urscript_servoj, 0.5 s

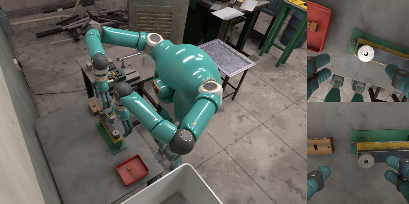R joints 108 59 -69 110 99 -91 -15, 454 -104 183, 11 3 -99, -1 100 3, 77, tips 0 -48 146, 12 46 147, -12 46 147. L joints 102 53 -60 108 -86 98 4, 456 85 180, 11 -3 -99, 27 -96 6, 77, tips 0 48 145, 12 -47 147, -12 -46 147. Torso joints 451. Base. Camera 699 645 1033, -41 -53 -74, -83 56 5
servoj([1.8893, 1.0243, -1.2062, 1.9191, 1.7241, -1.5928, -0.2543]) # right
rq_move(99) # right
set_thumb([0.000, -0.048, 0.146]) # right
set_index([0.012, 0.046, 0.147]) # right
set_middle([-0.012, 0.046, 0.147]) # right
servoj([1.7846, 0.9187, -1.0553, 1.8878, -1.5050, 1.7090, 0.0740]) # left
rq_move(98) # left
set_thumb([0.000, 0.048, 0.145]) # left
set_index([0.012, -0.047, 0.147]) # left
set_middle([-0.012, -0.046, 0.147]) # left
set_torso([0.451])
set_base([0.000, 0.000, 0.0000])

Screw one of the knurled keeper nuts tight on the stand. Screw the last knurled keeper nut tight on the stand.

servoj([1.9033, 1.3597, -1.1097, 2.4101, 1.5707, -1.4567, -0.0599]) # right
rq_move(94) # right
set_thumb([0.000, -0.049, 0.146]) # right
set_index([0.012, 0.048, 0.147]) # right
set_middle([-0.012, 0.048, 0.147]) # right
servoj([1.7515, 1.2403, -0.9294, 2.3907, -1.6163, 1.5879, 0.2731]) # left
rq_move(94) # left
set_thumb([0.000, 0.049, 0.145]) # left
set_index([0.012, -0.048, 0.147]) # left
set_middle([-0.012, -0.048, 0.146]) # left
set_torso([0.450])
set_base([0.000, 0.000, 0.0001])
